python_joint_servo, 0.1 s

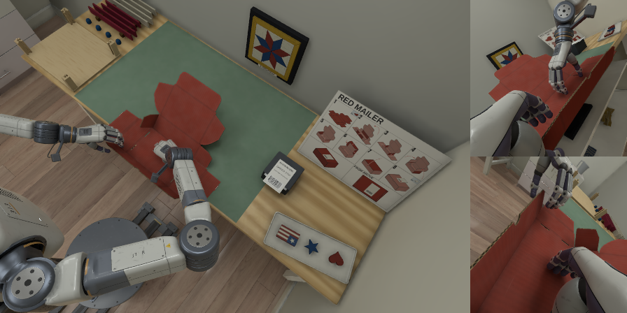R joints 81 41 -108 96 105 -34 -43, 510 -88 816, 5 1 -100, 11 99 2, 81, tips 12 -4 124, 21 92 125, 4 92 125, -12 95 122, -27 94 107. L joints 21 59 -57 131 15 -32 47, 417 98 848, 23 -35 -91, -74 54 -40, 50, tips 15 -15 124, 21 -79 126, 4 -79 125, -12 -80 122, -27 -82 110. Torso joints 681. Base. Camera 313 -511 1837, 34 20 -92, 60 -80 5
right.servo_j([1.416, 0.719, -1.881, 1.680, 1.825, -0.593, -0.749])
right.gripper.move(0.081)
right.move_thumb(0.012, -0.004, 0.124)
right.move_index(0.021, 0.092, 0.125)
right.move_middle(0.004, 0.092, 0.125)
right.move_ring(-0.012, 0.095, 0.122)
right.move_little(-0.027, 0.094, 0.107)
left.servo_j([0.364, 1.038, -0.995, 2.289, 0.259, -0.561, 0.822])
left.gripper.move(0.050)
left.move_thumb(0.015, -0.015, 0.124)
left.move_index(0.021, -0.079, 0.126)
left.move_middle(0.004, -0.079, 0.125)
left.move_ring(-0.012, -0.080, 0.122)
left.move_little(-0.027, -0.082, 0.110)
torso.move(0.681)
base.move(0.000, 0.000, 0.000)

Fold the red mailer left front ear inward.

right.servo_j([1.388, 0.709, -1.886, 1.654, 1.833, -0.590, -0.771])
right.gripper.move(0.078)
right.move_thumb(0.015, 0.001, 0.125)
right.move_index(0.021, 0.093, 0.125)
right.move_middle(0.004, 0.094, 0.125)
right.move_little(-0.027, 0.095, 0.106)
left.servo_j([0.602, 1.020, -1.085, 2.214, 0.551, -0.631, 0.691])
left.gripper.move(0.044)
left.move_thumb(0.016, -0.023, 0.123)
left.move_index(0.021, -0.075, 0.125)
left.move_middle(0.004, -0.077, 0.125)
left.move_ring(-0.012, -0.075, 0.122)
left.move_little(-0.027, -0.076, 0.109)
torso.move(0.680)
